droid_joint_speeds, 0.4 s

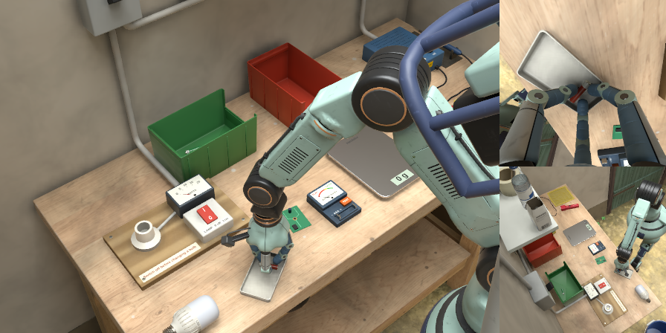R joints -15 31 113 -3 31 78, 426 121 899, -1 0 -100, 50 -86 0, 18, tips 0 -17 146, 15 8 147, -15 8 147. Torso joints 303. Camera -94 764 2022, 47 -53 -71, -78 -63 -4

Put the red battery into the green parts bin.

[0.00, 0.00, 0.00, 0.00, 0.00, 0.00, 1.00, 0.000, 0.014, -0.005, -0.020, -0.011, -0.009, 0.021, -0.010, -0.010, 0.000]
